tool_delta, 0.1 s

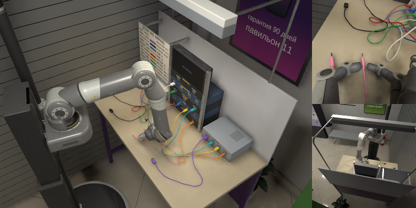R -57 1329 1156, -33 70 64, 82 -13 55, 13, tips 0 -19 157, 30 125 157, 0 17 160, -30 125 157. Camera 1338, 0 69 73, 100 0 0

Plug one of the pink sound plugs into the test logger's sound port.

R499500501500500500494t500504501i500500500m500495500r500500500
